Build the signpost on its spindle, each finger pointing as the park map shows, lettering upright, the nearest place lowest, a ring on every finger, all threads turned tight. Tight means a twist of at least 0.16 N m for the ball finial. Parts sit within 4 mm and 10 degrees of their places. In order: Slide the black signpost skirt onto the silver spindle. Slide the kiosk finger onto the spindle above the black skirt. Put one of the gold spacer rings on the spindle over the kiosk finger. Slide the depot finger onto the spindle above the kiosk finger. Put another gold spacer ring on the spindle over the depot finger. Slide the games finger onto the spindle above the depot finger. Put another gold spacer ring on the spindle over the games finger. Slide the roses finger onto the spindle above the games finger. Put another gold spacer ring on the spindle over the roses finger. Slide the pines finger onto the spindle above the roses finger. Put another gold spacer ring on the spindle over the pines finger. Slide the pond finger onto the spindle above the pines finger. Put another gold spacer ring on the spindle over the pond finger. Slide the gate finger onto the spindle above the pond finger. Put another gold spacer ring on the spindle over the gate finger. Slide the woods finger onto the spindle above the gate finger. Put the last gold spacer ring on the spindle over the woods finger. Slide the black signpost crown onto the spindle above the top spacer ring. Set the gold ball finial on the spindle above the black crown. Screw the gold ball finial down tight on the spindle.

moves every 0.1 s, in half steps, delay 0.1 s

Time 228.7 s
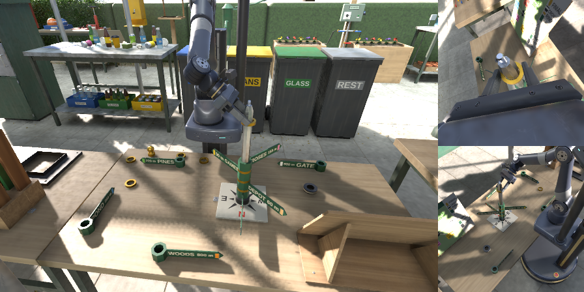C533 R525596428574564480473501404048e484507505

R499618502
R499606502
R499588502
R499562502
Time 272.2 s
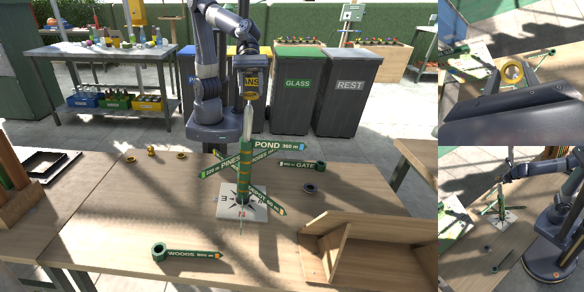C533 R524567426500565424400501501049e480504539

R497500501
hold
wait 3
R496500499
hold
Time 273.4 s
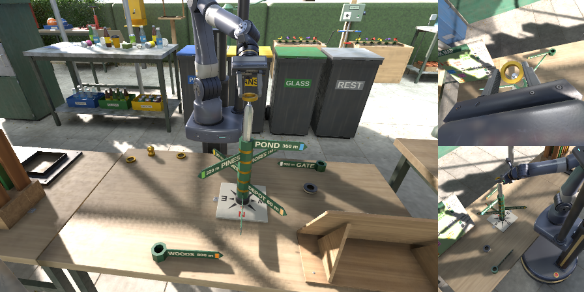C533 R523570427499565424400500501049e480504539

R499552502
R500564500
R497576501
R497590501
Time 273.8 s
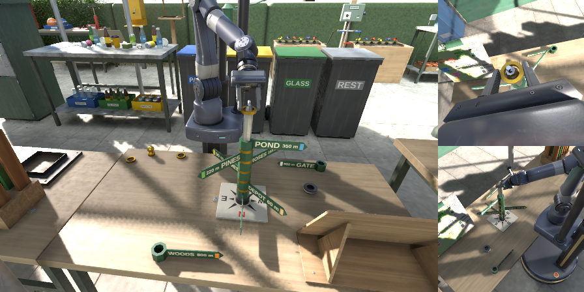C533 R523584427499564424400500501049e483503533

R497596501
R499584502
R499564502
R499542502
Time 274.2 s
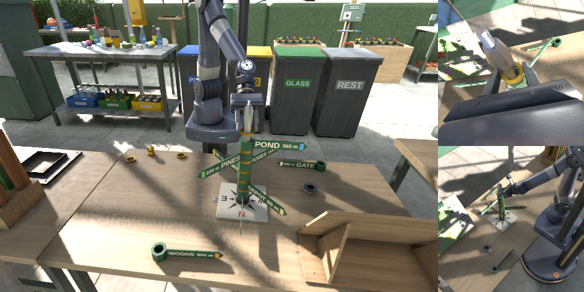C533 R523602427499564424400500501049e490504522

R500524500500500500516
hold
R497502501
hold
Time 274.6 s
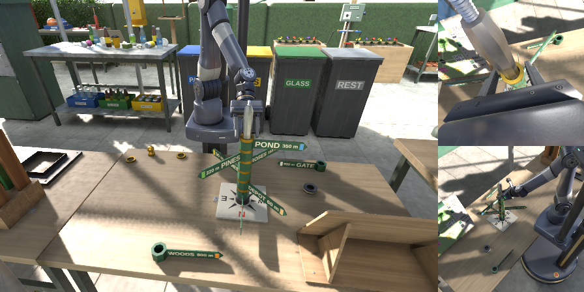C533 R523605427499564424400500501065e492505520

hold
hold
R498486511
R499470523
R498452549
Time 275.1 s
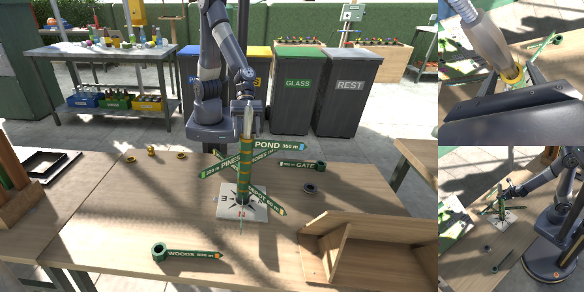C533 R522603428499564424400500501065e490504524

R507446569500496500500
R534462575498478499500
R564490569498458499497
R587522560503446502500
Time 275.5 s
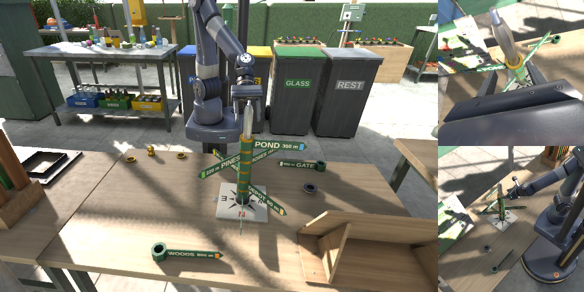C533 R528594443508564423400500490065e479504538

R600548555509440508500
R607566552512438511500
R608576550515438510500
R608582548515438510500
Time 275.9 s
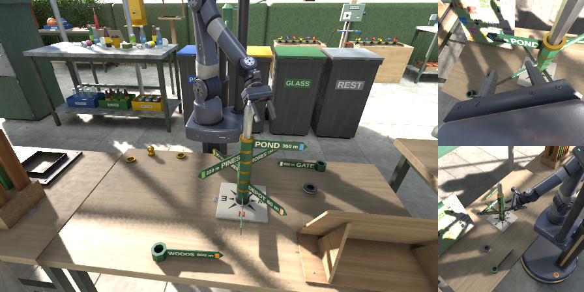C533 R549605454534570437414496449062e487504529

R609584546514438507500
R606584546512440503500
R606584546511442502500
R604582543508444498500
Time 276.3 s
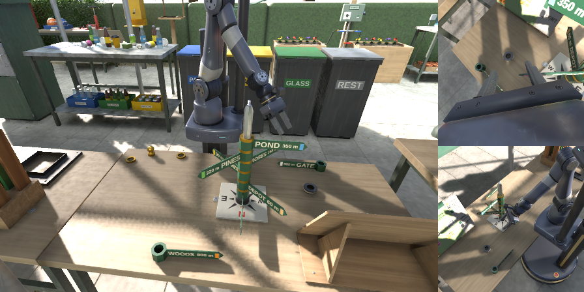C533 R573623464553577464445499417062e507508513

R604582543508444496500
R603584540506446492500
R600586538502448489500
R595586537502450487500
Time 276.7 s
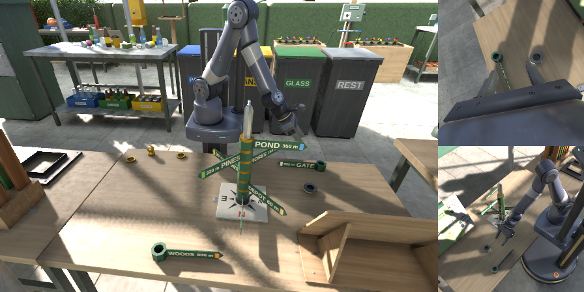C533 R595641473565576491482504402062e530522499

R593586538501452484500
R580582532498458484500
R568576528497462483500
R546554521497474486500
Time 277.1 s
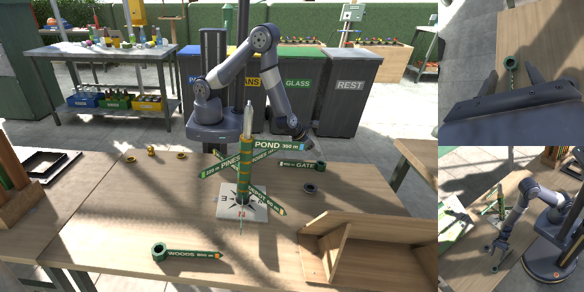C533 R614658480572569513515503401062e547542490

R526534512498484492500
R510516507
hold
hold
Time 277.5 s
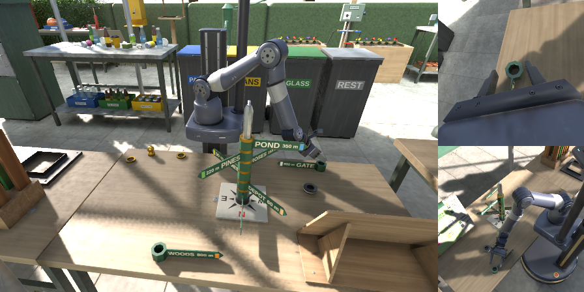C533 R620665482573565520525501403062e550548488

R500500500
hold
hold
R514506504498498499500
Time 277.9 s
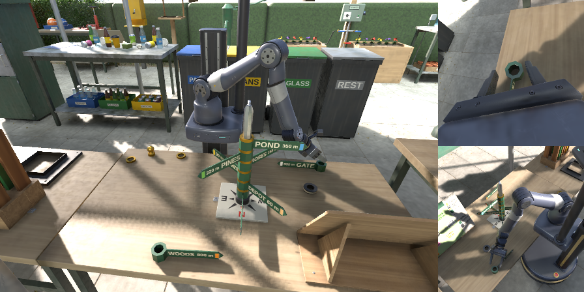C533 R620665482573565520525501403062e550548488

R529518507
R527542506
R517562504
R506558502
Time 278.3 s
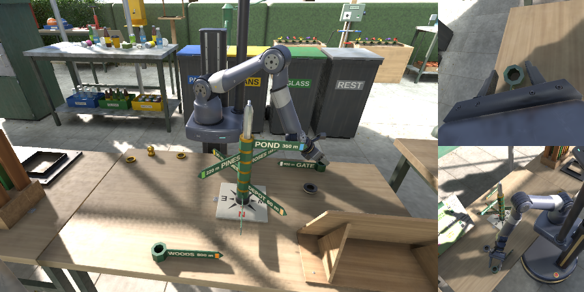C533 R625674483573565520526500404062e555557488

R502538501
R500516500
hold
hold
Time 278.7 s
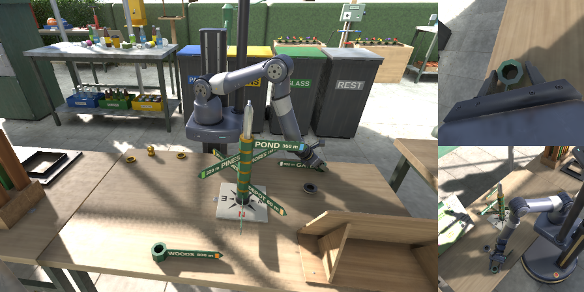C533 R626679483573565520526500404062e557562487

R497498501500500500473
hold
hold
hold
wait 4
